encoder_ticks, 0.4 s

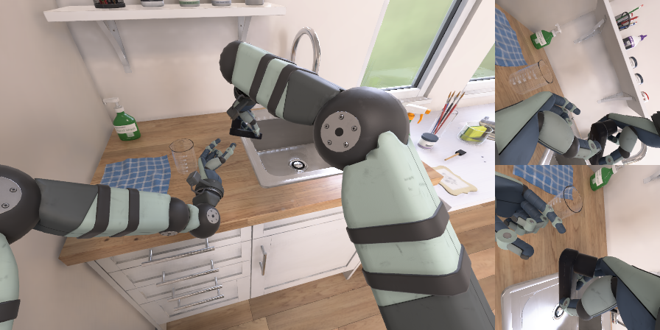R joints 134 -2 31 50 54 -48 -68, 629 -157 161, -10 -42 -90, 86 42 -29, 24, tips 13 19 104, 20 56 105, 5 55 105, -8 36 47. L joints 121 3 42 105 -8 76 73, 588 -73 160, 54 -73 42, -84 -47 26, 34, tips 13 -7 105, 13 -71 106, 5 -36 62, -8 -34 55. Torso joints 645. Camera 138 -21 477, 74 -19 -65, -25 -97 0
3577,2020,2399,2616,2665,1504,1271,24,13,19,104,20,56,105,5,55,105,-8,36,47,3426,2084,2531,3248,1954,2918,2875,34,13,-7,105,13,-71,106,5,-36,62,-8,-34,55,645

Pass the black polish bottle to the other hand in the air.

3577,2021,2399,2616,2665,1504,1271,9,13,32,101,19,48,103,5,51,104,-8,36,47,3432,2078,2521,3241,1941,2905,2884,33,13,-9,105,13,-70,106,5,-36,63,-8,-33,56,645
